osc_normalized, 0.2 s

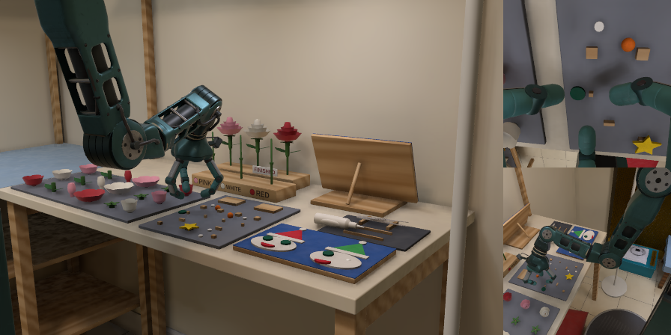R 416 200 51, -4 7 -100, -25 -97 -6, 49, tips 0 -33 140, 28 16 138, -28 16 139. Base. Camera -219 -875 387, 59 78 -21, 79 -61 -2

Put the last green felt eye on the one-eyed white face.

[-0.044, 0.037, -0.018, -0.047, -0.054, 0.336, 0.55, 0.000, 0.018, 0.003, -0.038, -0.020, 0.001, 0.039, -0.020, 0.001, 0.000, 0.000, 0.000]
